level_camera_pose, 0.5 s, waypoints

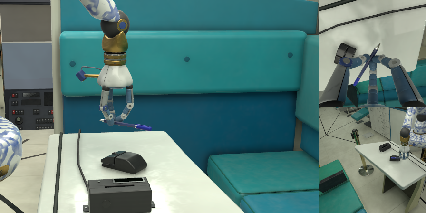R -112 392 1369, 0 100 0, 54 0 84, 5, tips 0 -16 147, 7 4 145, -6 4 145. Camera 486, 0 25 97, 100 -2 0
R472598592500600500554500584005t500500500i500500500m500500500

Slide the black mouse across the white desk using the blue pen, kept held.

done
